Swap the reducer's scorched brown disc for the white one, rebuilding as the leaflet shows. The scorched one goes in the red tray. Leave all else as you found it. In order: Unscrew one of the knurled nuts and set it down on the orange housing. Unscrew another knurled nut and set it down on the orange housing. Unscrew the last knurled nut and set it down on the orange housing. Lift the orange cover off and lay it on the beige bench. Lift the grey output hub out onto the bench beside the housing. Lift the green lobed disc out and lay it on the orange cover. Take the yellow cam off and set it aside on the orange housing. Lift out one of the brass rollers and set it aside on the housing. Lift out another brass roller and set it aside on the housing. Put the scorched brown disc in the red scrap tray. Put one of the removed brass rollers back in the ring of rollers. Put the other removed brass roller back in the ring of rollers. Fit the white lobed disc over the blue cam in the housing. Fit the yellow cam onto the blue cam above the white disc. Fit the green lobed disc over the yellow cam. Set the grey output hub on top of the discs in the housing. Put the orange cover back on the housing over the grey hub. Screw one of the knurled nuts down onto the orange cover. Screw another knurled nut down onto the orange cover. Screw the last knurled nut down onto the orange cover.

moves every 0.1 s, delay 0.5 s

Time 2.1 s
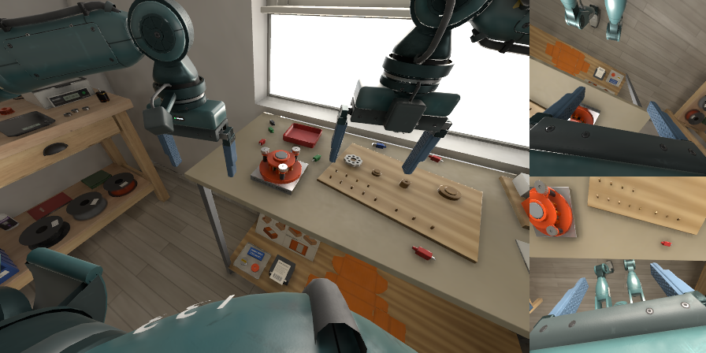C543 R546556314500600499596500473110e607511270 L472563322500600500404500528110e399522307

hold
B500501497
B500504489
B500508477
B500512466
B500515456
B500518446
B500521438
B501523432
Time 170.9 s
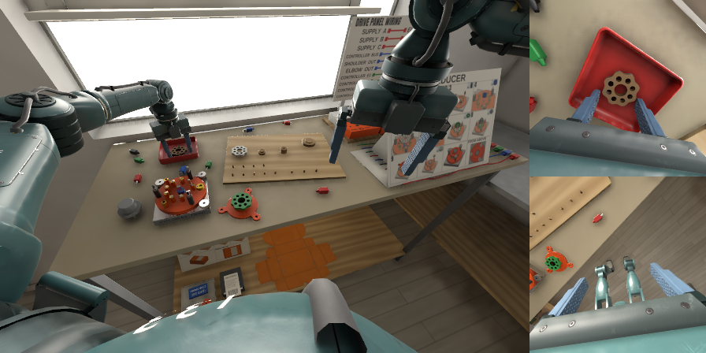C543 R546556314500600499596500473110e607511270 L428602392501600500582500558062e413537319

L506480460500490499466e463489473
L507493451500487499500
L508499448499487500500
L510501447499488500500
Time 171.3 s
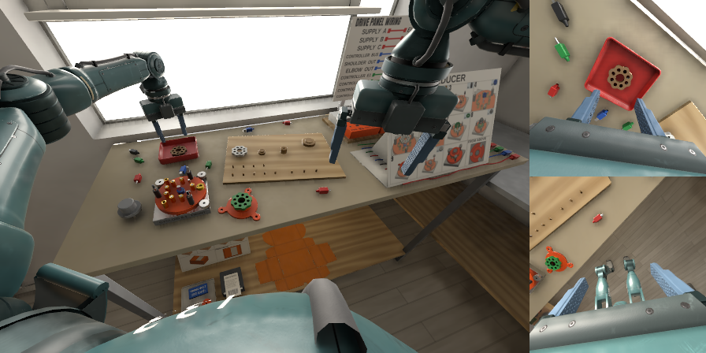C543 R546556314500600499596500473110e607511270 L428582391500600501581499559057e410528316

L509502448499488499500
L507507454499489499500
L506515464499491499500
L505522477499494500500
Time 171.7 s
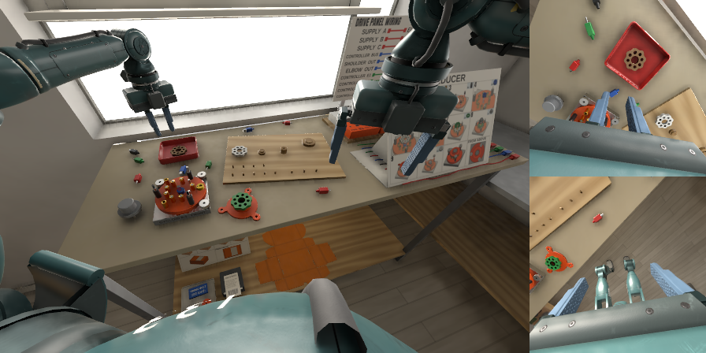C543 R546556314500600499596500473110e607511270 L430574373500600501571499570021e394526303

L502526487e495506494
L501525494e497502496
L500520498
L500513500
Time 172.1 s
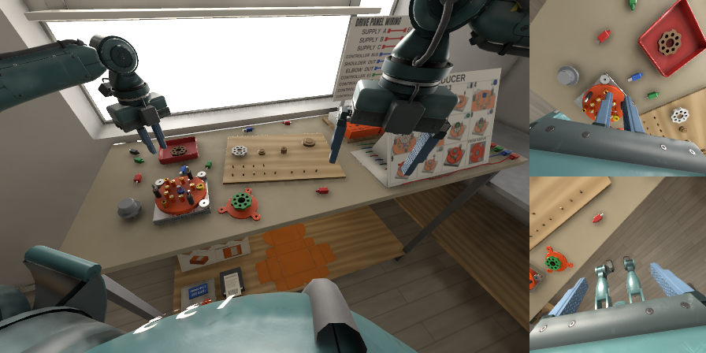C543 R546556314500600499596500473110e607511270 L433576352500600501559499581019e384530293

L500506500
L500502500
hold
hold
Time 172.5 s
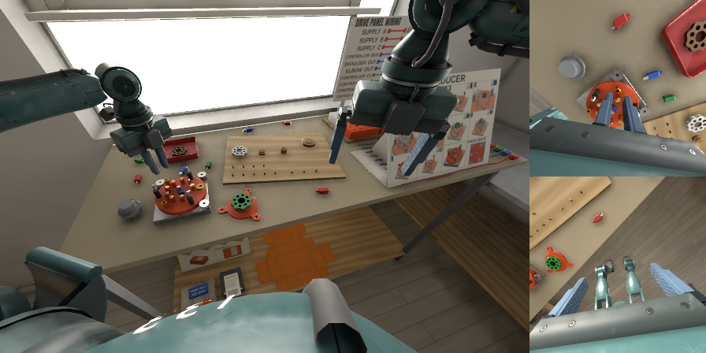C543 R546556314500600499596500473110e607511270 L434587347500600501556499583019e383532291

hold
L500506500
L500512500
L500516500
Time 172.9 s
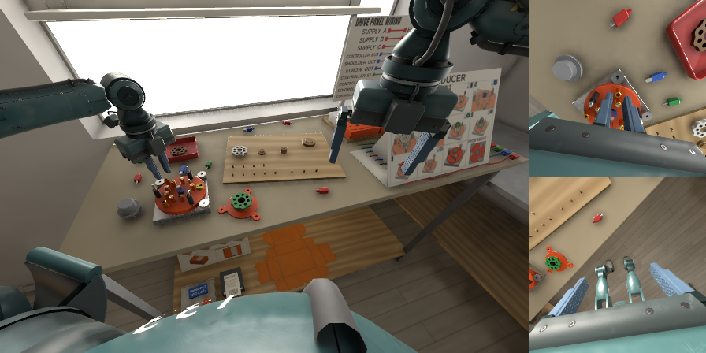C543 R546556314500600499596500473110e607511270 L434589347500600501556499583019e383532291

L500515500
L500509500
hold
hold
L500500500500500499490
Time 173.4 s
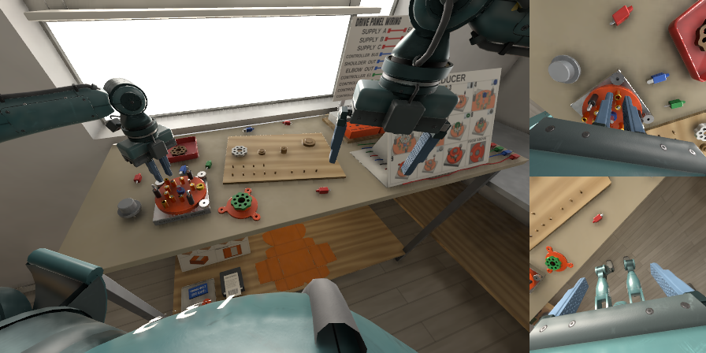C543 R546556314500600499596500473110e607511270 L434594347500600500556500583019e383533291

hold
hold
hold
hold
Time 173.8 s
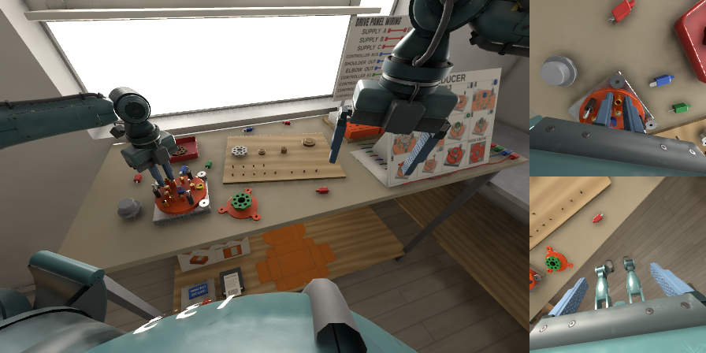C543 R546556314500600499596500473110e607511270 L434596347500600500556500583019e383534291

L500499500500500500497
hold
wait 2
L500493500
L500485500
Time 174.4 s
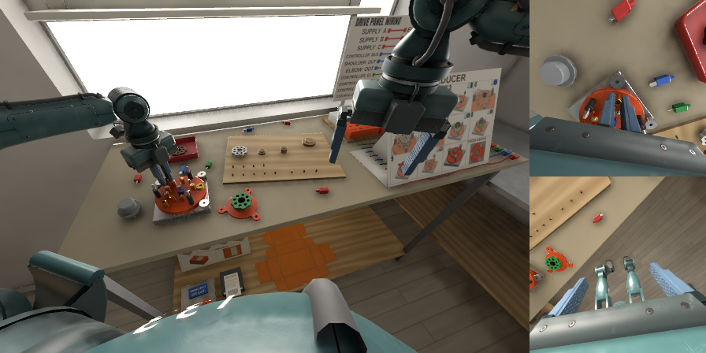C543 R546556314500600499596500473110e607511270 L434596347501600500556499583011e383534291

L500479500
L501476500
L505477501
L510482501
L517489500
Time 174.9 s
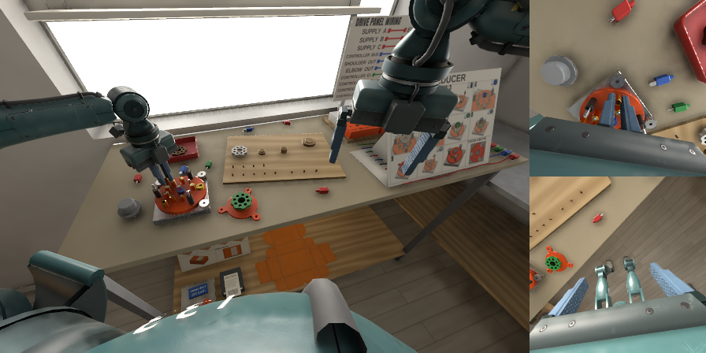C543 R546556314500600499596500473110e607511270 L434593347501600500556499583011e382534291

L523496499
L526500499e512491514
L526502499
L520508499
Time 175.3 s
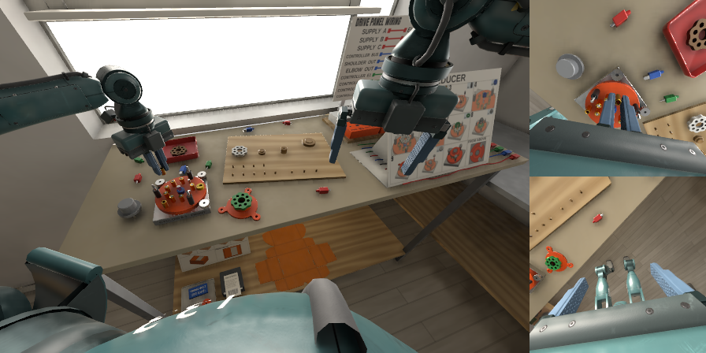C543 R546556314500600499596500473110e607511270 L435584347501600501556499583011e383531292

L513514499
L506516500
L502514500
L500508500
